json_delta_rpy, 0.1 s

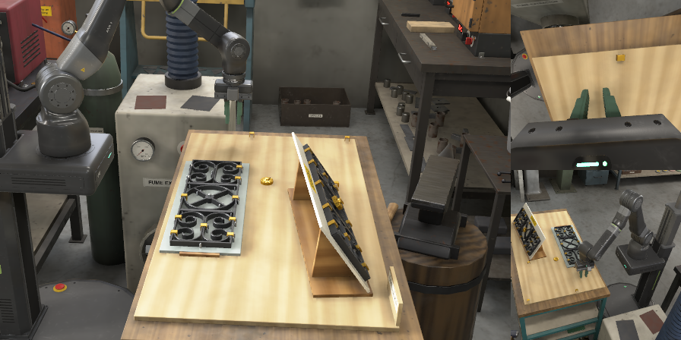R 535 152 89, 0 1 -100, 100 1 0, 24. Base. Camera 664 -1749 858, -3 90 -44, 100 4 3

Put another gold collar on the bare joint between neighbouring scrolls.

{"arm": {"position": {"x": 8.2, "y": 7.7, "z": -4.0}, "rotation": {"roll": 0.0, "pitch": 0.0, "yaw": -0.3}}}
